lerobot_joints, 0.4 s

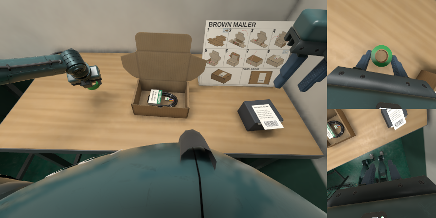R joints 116 55 -93 120 113 -99 70, 359 -208 367, -1 -1 -100, -5 -100 1, 36. L joints 74 63 -97 94 50 -59 74, 534 410 98, 42 25 -88, 47 -88 -2, 56. Torso joints 461. Base. Head 9 54. Camera 101 12 579, 58 9 -81, 16 -99 0
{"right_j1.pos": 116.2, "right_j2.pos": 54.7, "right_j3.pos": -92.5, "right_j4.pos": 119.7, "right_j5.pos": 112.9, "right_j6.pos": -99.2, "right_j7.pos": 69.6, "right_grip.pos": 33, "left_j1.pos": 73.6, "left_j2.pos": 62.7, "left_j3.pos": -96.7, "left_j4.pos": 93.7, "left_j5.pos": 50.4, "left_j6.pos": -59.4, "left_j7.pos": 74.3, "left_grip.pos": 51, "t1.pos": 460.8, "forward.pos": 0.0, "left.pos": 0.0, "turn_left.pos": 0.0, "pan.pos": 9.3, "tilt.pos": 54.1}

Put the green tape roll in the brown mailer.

{"right_j1.pos": 116.2, "right_j2.pos": 54.7, "right_j3.pos": -92.5, "right_j4.pos": 119.8, "right_j5.pos": 112.9, "right_j6.pos": -99.2, "right_j7.pos": 69.6, "right_grip.pos": 33, "left_j1.pos": 76.3, "left_j2.pos": 50.7, "left_j3.pos": -97.0, "left_j4.pos": 100.2, "left_j5.pos": 47.9, "left_j6.pos": -69.4, "left_j7.pos": 83.2, "left_grip.pos": 43, "t1.pos": 461.2, "forward.pos": 0.0, "left.pos": 0.1, "turn_left.pos": 0.0, "pan.pos": 9.3, "tilt.pos": 54.1}
